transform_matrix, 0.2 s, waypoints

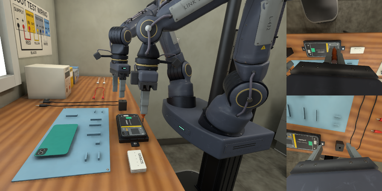R 432 -69 913, 0 -1 -100, 14 -99 1, 80. L 392 149 916, 0 0 -100, 21 98 0, 14. Camera 550 571 1085, -33 -90 -27, -94 32 7
right matrix: 0.990 0.143 0.005 0.432 0.143 -0.990 -0.008 -0.069 0.004 0.009 -1.000 0.913; gripper: 0.080
left matrix: -0.978 0.208 -0.003 0.392 0.208 0.978 -0.002 0.149 0.002 -0.002 -1.000 0.916; gripper: 0.014

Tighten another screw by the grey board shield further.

right matrix: 0.990 0.142 0.005 0.432 0.142 -0.990 -0.008 -0.069 0.004 0.008 -1.000 0.913
left matrix: -0.967 -0.257 -0.003 0.392 -0.257 0.967 -0.003 0.153 0.004 -0.002 -1.000 0.915; gripper: 0.000
